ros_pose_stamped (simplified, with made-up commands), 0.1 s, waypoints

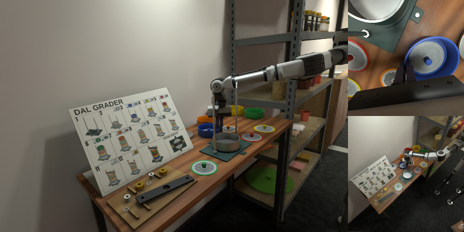R 622 524 26, -1 1 -100, 76 65 0, 4. Base. Camera 74 1286 407, 73 -62 -30, -67 -74 -9
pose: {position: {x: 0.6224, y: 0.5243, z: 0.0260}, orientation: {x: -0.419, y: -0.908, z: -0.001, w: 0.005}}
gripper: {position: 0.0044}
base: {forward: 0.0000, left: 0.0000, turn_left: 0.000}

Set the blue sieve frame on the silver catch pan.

pose: {position: {x: 0.6224, y: 0.5243, z: 0.0360}, orientation: {x: -0.419, y: -0.908, z: -0.003, w: 0.004}}
gripper: {position: 0.0000}
base: {forward: 0.0000, left: 0.0004, turn_left: 0.000}
